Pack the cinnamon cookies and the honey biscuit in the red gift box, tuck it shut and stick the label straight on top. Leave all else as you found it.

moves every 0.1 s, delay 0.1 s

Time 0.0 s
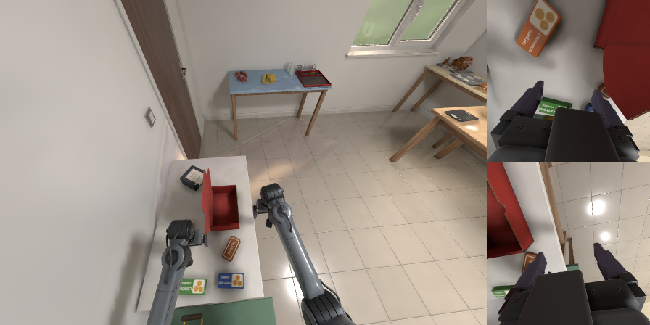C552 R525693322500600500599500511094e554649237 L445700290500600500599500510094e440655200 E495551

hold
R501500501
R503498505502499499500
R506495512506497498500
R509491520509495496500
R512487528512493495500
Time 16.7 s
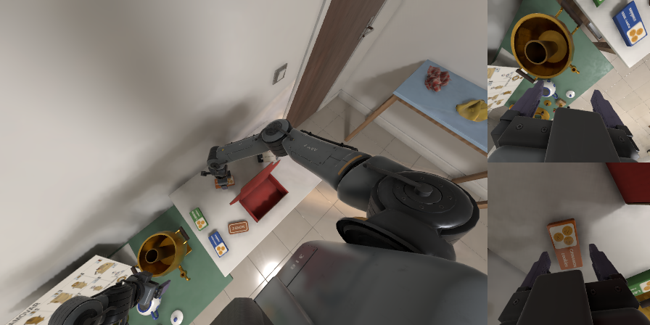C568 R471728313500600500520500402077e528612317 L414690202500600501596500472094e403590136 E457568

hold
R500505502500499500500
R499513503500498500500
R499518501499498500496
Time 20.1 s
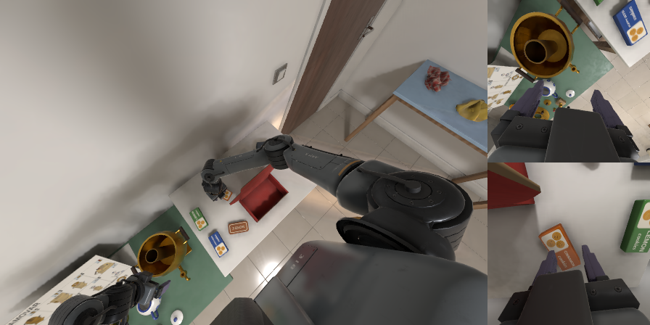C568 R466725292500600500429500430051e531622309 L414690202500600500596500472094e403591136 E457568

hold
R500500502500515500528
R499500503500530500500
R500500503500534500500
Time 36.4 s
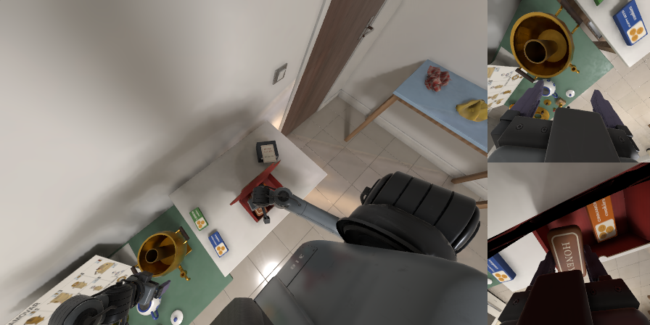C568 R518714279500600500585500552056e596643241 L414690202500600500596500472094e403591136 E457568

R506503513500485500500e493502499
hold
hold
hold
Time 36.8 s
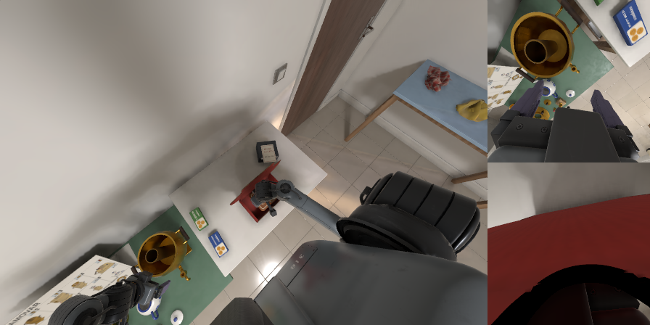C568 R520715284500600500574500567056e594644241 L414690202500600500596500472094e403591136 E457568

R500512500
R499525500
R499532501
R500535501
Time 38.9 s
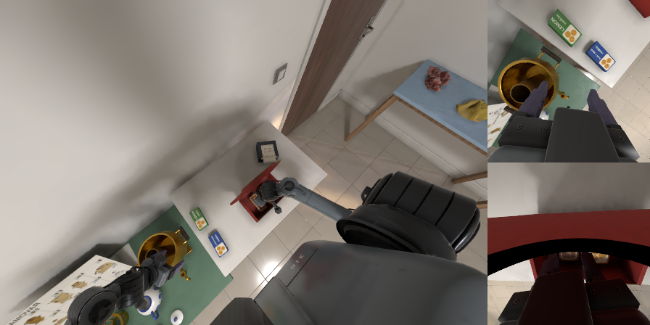C568 R521719286486599500560509579038e601642249 L429692222517596523591493459072e404596139 E457568

R508485509501473519500 L532503544516508489500
R508485508501473519500 L531503543516508490500
R511482509501473520500e525483520 L532503542516508490500e505520517
R516479512501474520500 L532502542516507490500
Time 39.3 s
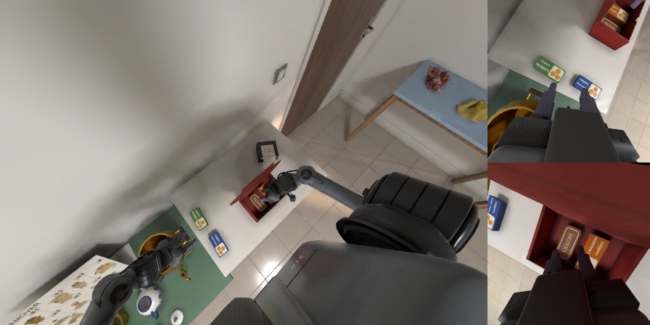C568 R525712289459591490518519596034e614634256 L443694242535584542584492446047e406605145 E457568

R521473516501476518500 L531502542516507490500
R525469520501477517500 L532502541516508490500
R527468522500479516500 L532502541515508490500
R527468523500481514500e516472535 L531501541515508490500
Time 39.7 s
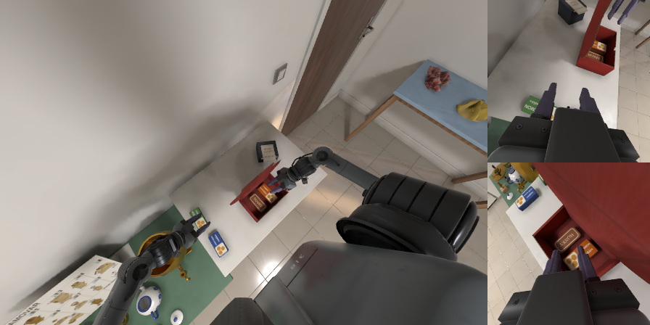C568 R535699297443577473477517596034e625624267 L457694261553565554575494434047e409615154 E457568

R525468525501483513500e517461545 L531501541516508490500
R522468528501484512500e512460548 L529501537514507491500
R512471533500485511500e500466551 L518500523509504494500
R499476534500486511500e489472553
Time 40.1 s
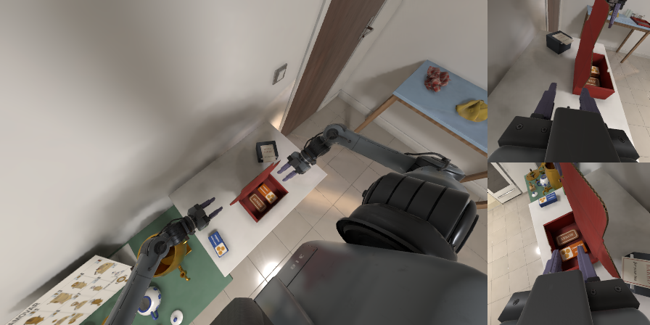C568 R545685309438566458450509586034e631609285 L470695278567544560567499425047e416625169 E457568

R486484529500488509500e481480549
R478493523500491507500e476493539
R478496519500492506500
R487498510
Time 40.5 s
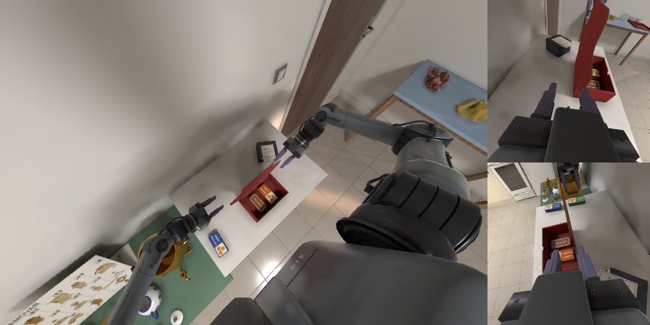C568 R539679321438558447435501576034e624600306 L470695278568542560566500425047e417626171 E457568

hold
hold
hold
R495504497
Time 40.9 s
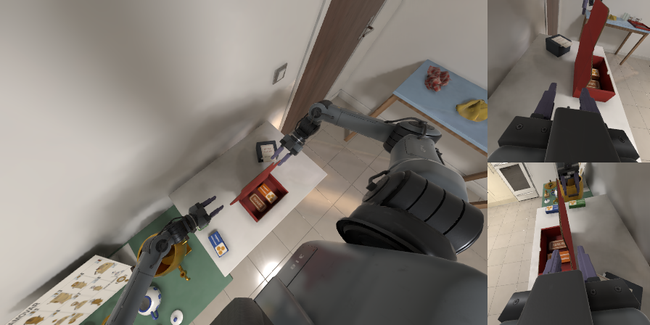C568 R537679323439557445434500575034e620602310 L470695278568543560566499425047e417626171 E457568

R491508493501499500500
R486513488
R483516485500500500500
R483515485
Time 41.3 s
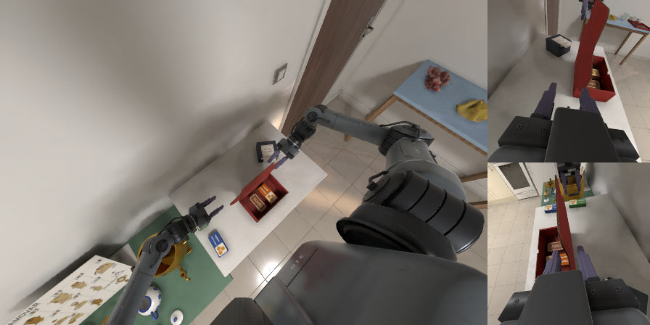C568 R532683319439558445433500574034e618605309 L470695278568543560566500425047e417626171 E457568

R486513488500500500490
R490510491
R494506494
R497503498
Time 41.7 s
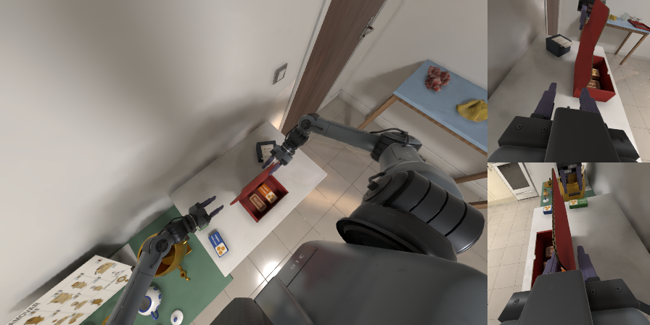C568 R526688314439557445433500574029e615612307 L470695278568543560566499425047e417626171 E457568

hold
hold
R500499500500500500476
hold
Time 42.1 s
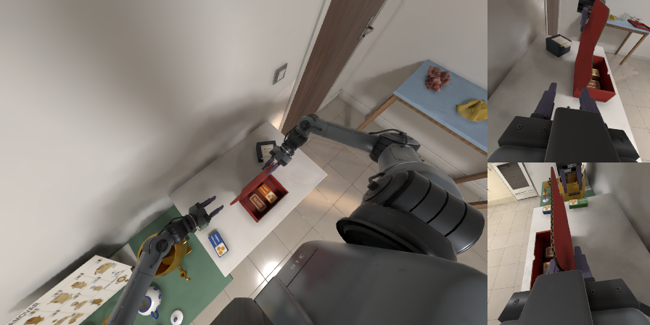C568 R526689314439558445433500574017e615612307 L470695278568543560566499425047e417626171 E457568

R500500500
hold
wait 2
L510508506
L520514510500499500500
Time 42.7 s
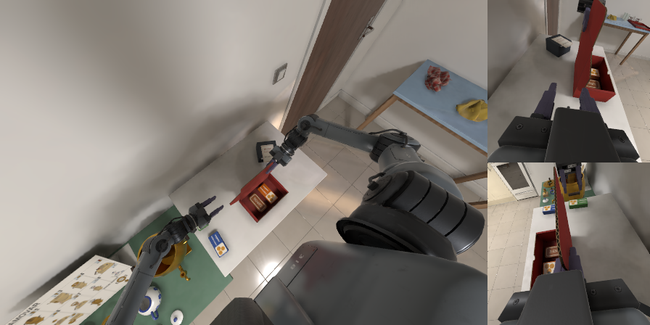C568 R526689314439558445433500574007e615612307 L470695279568543560567500425047e417626171 E457568

L525510506
L523503497
L522500493
R499500498 L525500492
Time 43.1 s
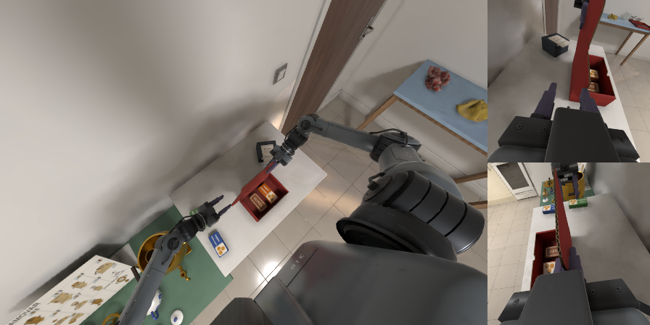C568 R527689314439558445433500574007e615612307 L480698279567543560567499426047e421630173 E457568

L526500495
L525500500
L523500507e508506506
L520500514
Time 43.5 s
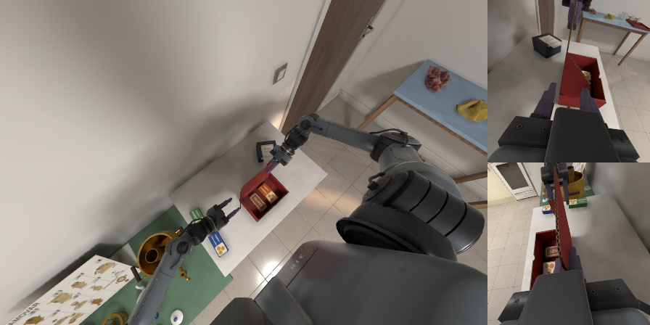C568 R527688314439558446434500575007e615611307 L490699277568542560566499425048e424632171 E457568

L518500520
L519500521500499500491
L519499521
L517499521500500500460
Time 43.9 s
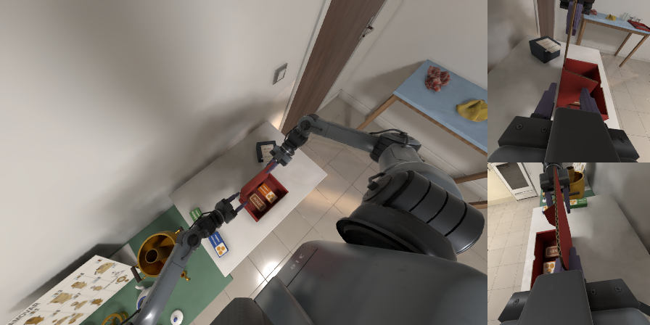C568 R526689314439558446433500574007e615612306 L500699286568542560567499426047e430636180 E457568

L511500517500502501460
R500500499500500500519 L504500513500504500462
R499500499 L502500506500504500500
hold
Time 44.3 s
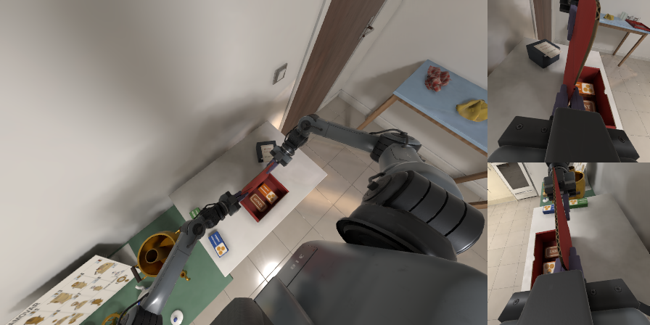C568 R527689314439558445433500574007e615612306 L502699292570543557564499423009e432636186 E457568

L502500500
hold
hold
R502498502
R511490510
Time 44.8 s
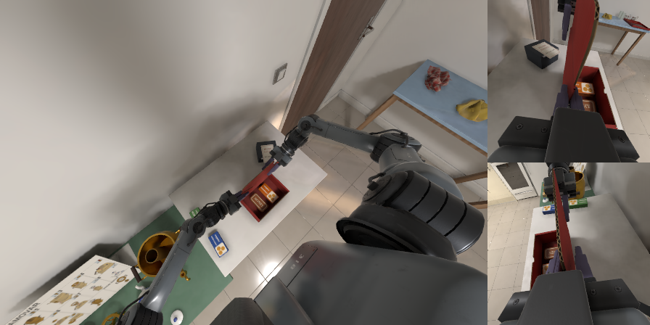C568 R526689314439558446433500574026e615612306 L503699292570543557563500422008e432636187 E457568

R520481518
R524477522
R523480523500500499474
R515494526502499496500e496483515
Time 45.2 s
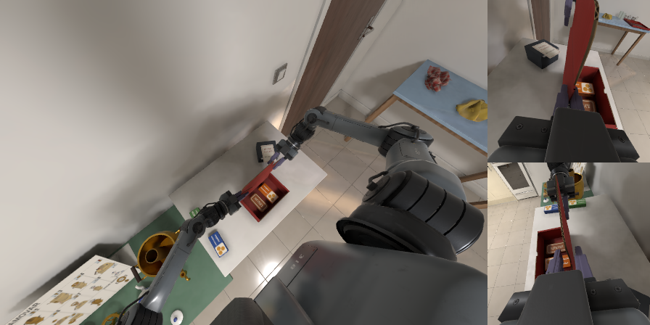C568 R534681320439558446433499575026e619604309 L503699292570543557563500422008e432636187 E457568

R505509529505499494500e486492518
R502520525506500494500e485500513
R504528518506500494500e486508506
R505532510505500495500
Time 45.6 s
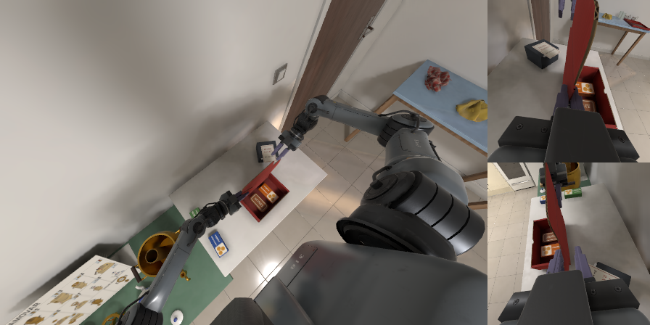C568 R538686333445566450433500574011e613602316 L503699292570543557563499422008e432636187 E457568

R505531504503500496500
R503520501
R501506500
hold
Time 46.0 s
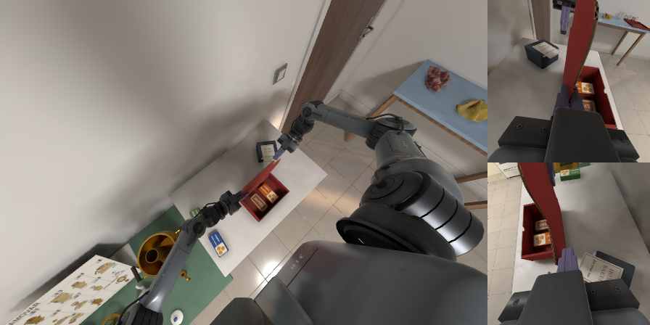C568 R540696335448570452433500574000e609606316 L503699292570543557563500422008e432636187 E457568

hold
hold
hold
Re501493504
Re502489506
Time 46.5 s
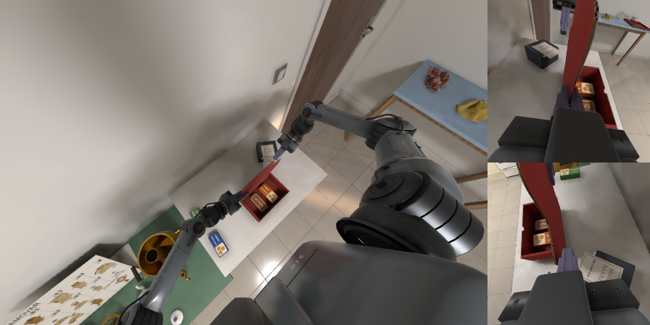C568 R540696335448571452433500574000e610606316 L503699292570543557563500422008e432636187 E457568

R509501497
R522504489500501500500
R525505483500502500500
R518504480
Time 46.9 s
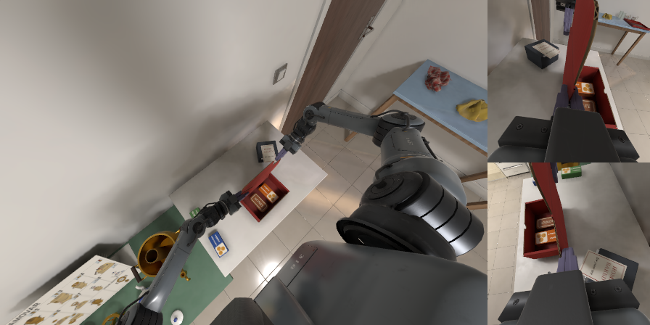C568 R544697333447571453433500574000e613601316 L503699292570543557563500422008e432636187 E457568

R508503478
R501503475
R496502474
R491501476
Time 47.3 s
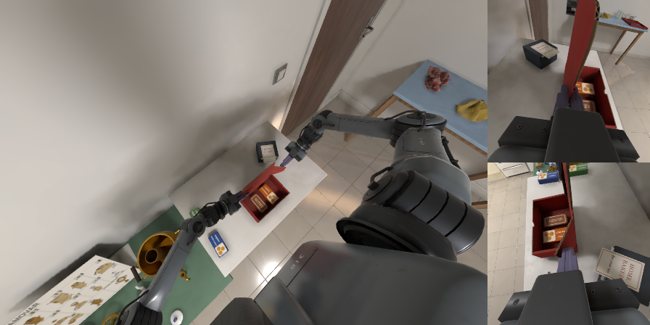C568 R549698323447571453434500575000e620596312 L503699291571543556562500421008e432636188 E457568

R492502479 L501500499502498502500
R495504482 L503500496506498505500
R501506484 L506501493509498508500
R505507485 L509502491512499510500
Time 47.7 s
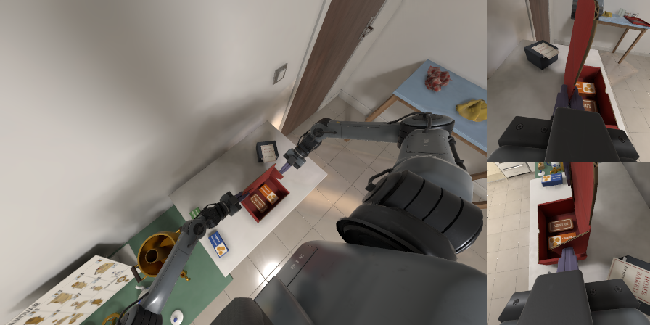C568 R546699314447571453434500575000e623595310 L504699290569543559562508422008e432637184 E457568

R508509488 L510503490514499512500
R508511489 L511504489515500513500
R508513489 L511506489516500513500
R508514490 L511507489516500513500
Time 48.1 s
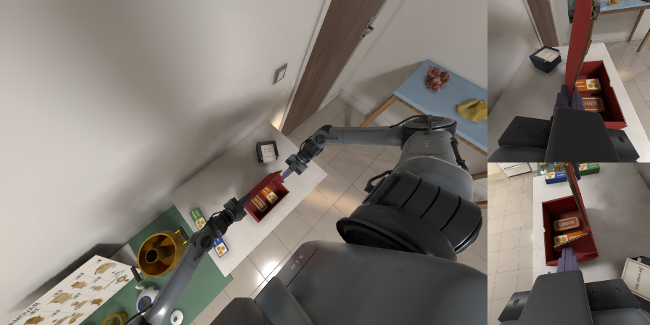C568 R549703309447571453434500575000e624596309 L507700286561542567559531426008e433638178 E457568

R508514492 L511508489516500513500
R506515493 L511509489516500513500e511505491
R505515494 L510510490515500512500
R504514495 L508510492513500511500
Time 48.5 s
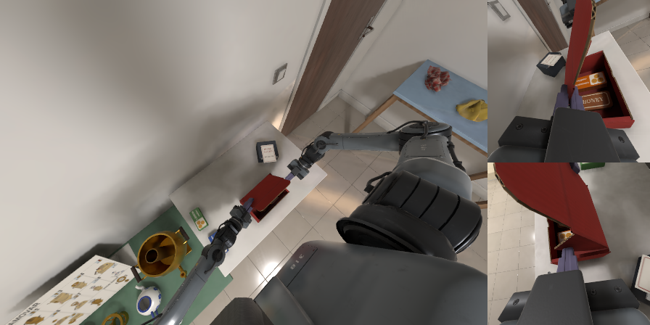C568 R553709305447571453434500575000e624599306 L511703282553537577550560437008e437641173 E457568

R504511498 L507508494510501508500
R504508501 L505506495507501506500
R505496507505500495500 L503504497505500503500
R507479511511500487500
